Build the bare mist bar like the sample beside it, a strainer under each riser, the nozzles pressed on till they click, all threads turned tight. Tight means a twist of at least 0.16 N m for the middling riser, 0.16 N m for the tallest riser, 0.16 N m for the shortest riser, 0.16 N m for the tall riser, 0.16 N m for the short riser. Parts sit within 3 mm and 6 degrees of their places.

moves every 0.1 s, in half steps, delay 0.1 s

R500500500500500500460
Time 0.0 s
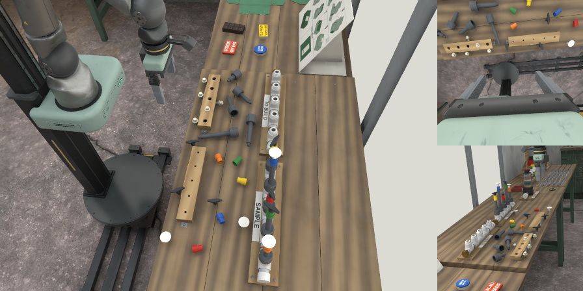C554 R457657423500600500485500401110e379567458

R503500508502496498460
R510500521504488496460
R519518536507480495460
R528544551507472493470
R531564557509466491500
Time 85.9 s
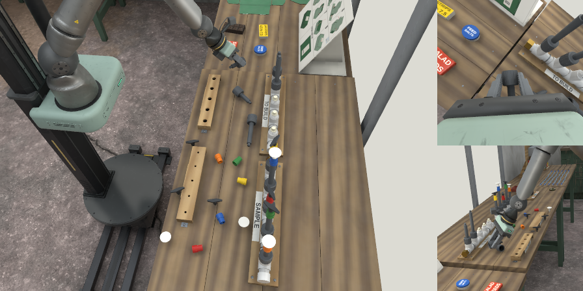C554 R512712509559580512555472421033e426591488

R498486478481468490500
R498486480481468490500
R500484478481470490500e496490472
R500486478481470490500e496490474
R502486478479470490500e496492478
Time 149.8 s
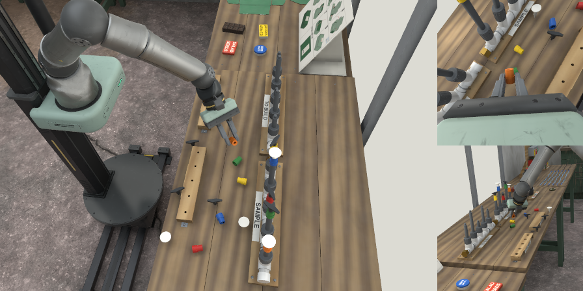C554 R504710414540576448414512451020e424600420

R539464511470494481500
R539464511470494481500e530512525
R541466514470494481500e532518523
R539468511470494481500
R541468514470494481500
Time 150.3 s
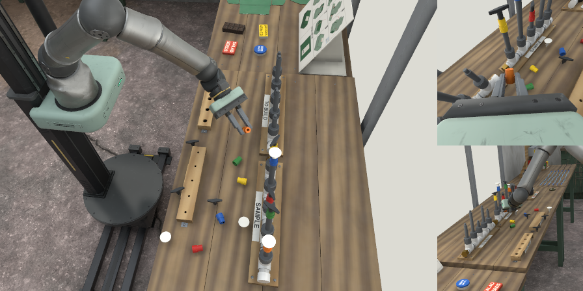C554 R515700417555550433419511442020e432603427

R541468516470494481500
R541468516468496481500
R541470516468496481500
R541472516468496481500
R541474516468496481500
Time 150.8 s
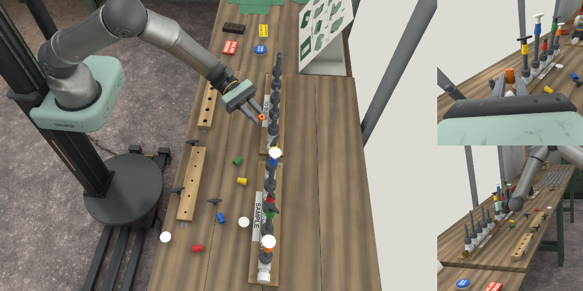C554 R526692421564517425424507436020e442611437

R543482518470498481500
R540492520469498483500
R527504514475498486500e532552521
R513510507483498488500e523544510
R504508500491500493500
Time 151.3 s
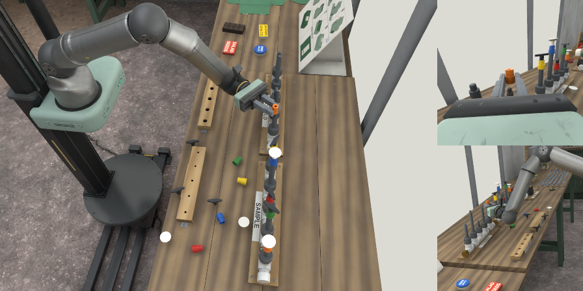C554 R536689425566489426425501433020e450622443

hold
hold
hold
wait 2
R500508500
R502516500
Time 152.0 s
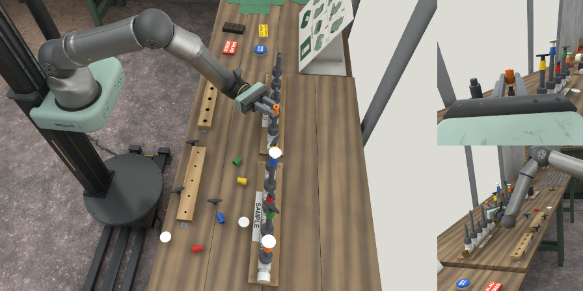C554 R536690425566484426425500433020e452625444

R502516500
R500514498
R500520498502500502500
R500530500501500506500
R500536500503500508500
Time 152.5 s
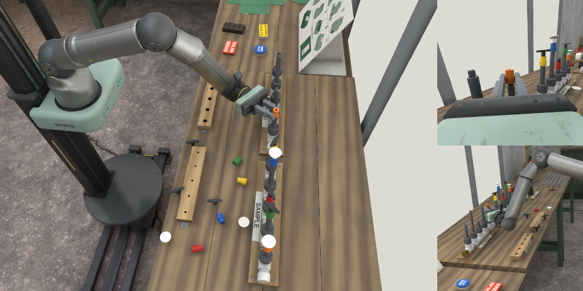C554 R536694425566484426425500433020e453628444

R500538500505498508500
R500532500505498508500
R500530500505500508500
R500520500504500504500
R500510500502500500500
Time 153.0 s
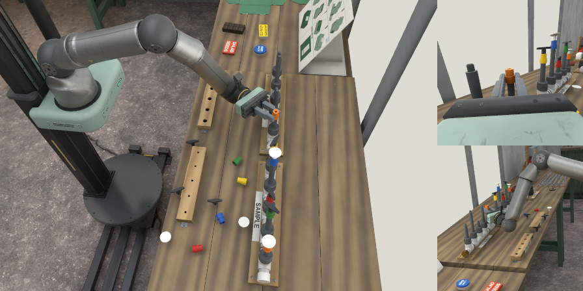C554 R536696425566484426426499433020e454630444

R500508500500500500500
hold
hold
R500508500502500500512
hold
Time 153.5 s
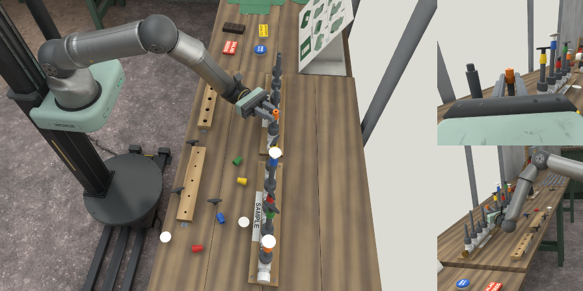C554 R536696425566483427425500433020e454630444

hold
hold
R496500504
R489496511
R480490520502500502500
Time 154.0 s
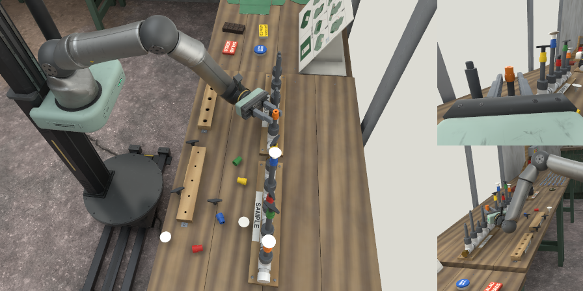C554 R536696425566484426425500433032e454629445

R467484527506500505500
R453484508511502507500e477454484
R441488469523506514500e460438456
R440498432528508519500e447430439
R445506417530506519500e441434437
